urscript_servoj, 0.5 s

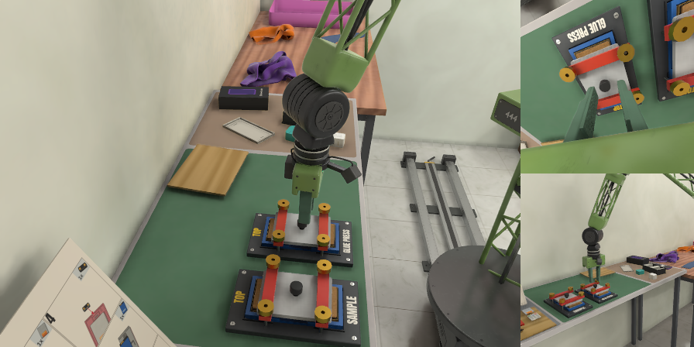R joints -5 46 110 0 24 38, 816 61 894, 0 0 -100, 55 83 0, 33. Torso joints 708. Base. Camera 1140 674 1470, -29 -77 -57, -94 34 0
servoj([-0.0808, 0.7985, 1.9200, -0.0025, 0.4207, 0.6691])
rq_move(174)
set_torso([0.708])
set_base([0.000, 0.000, 0.0000])

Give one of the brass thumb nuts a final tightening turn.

servoj([-0.0141, 0.8012, 1.8952, 0.0062, 0.4432, -0.0712])
set_base([0.000, 0.000, 0.0004])
